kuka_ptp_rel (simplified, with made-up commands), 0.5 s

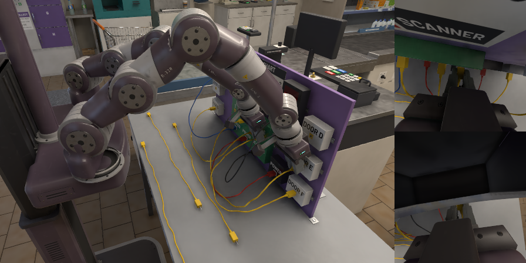R joints 17 51 -11 98 20 21 -34, 584 -324 1042, 41 0 -91, 0 -100 -1, 16. L joints -35 69 -14 68 160 -40 -132, 588 -124 1021, 39 0 -92, -1 -100 -1, 16. Torso joints 796. Base. Camera 108 -747 1537, 31 78 -55, 93 -37 0

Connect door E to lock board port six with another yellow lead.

R: PTP_REL {A1 -0.16, A2 0.54, A3 0.12, A4 -1.17, A5 -2.78, A6 2.08, A7 3.06}
R: GRIP(0.3)
L: PTP_REL {A1 0.05, A2 1.09, A3 0.01, A4 -2.38, A5 2.50, A6 -3.17, A7 -2.46}
L: GRIP(0.0)
SET_base({forward -0.2, left 0.0, turn_left 0.01})
